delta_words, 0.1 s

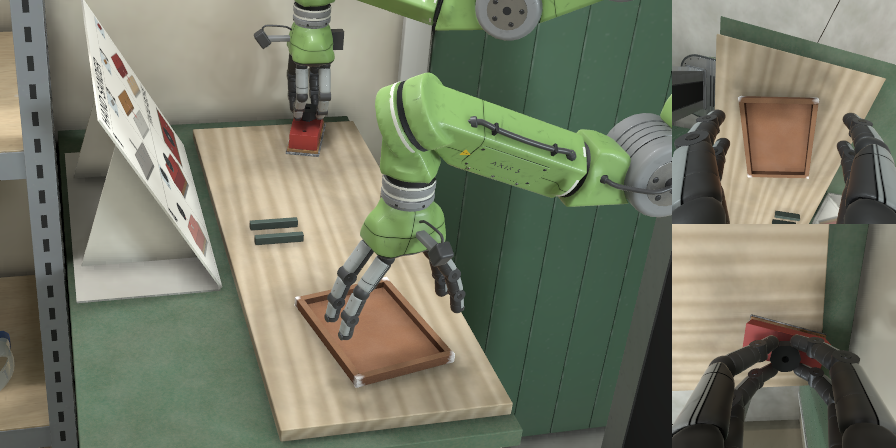R 0 793 1678, 0 100 0, -21 0 98, 12, tips 18 -13 147, 18 15 147, -18 19 147, -18 -15 147. L 117 766 1084, 0 100 0, -90 0 -43, 126, tips 18 74 147, 18 -74 147, -18 -74 147, -18 74 147. Base. Camera 870, 3 52 86, 100 -6 0

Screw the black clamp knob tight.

R down 1 near 1 tipaway 0 close 12t500503499i500495498m500495498r500504498 L right 0
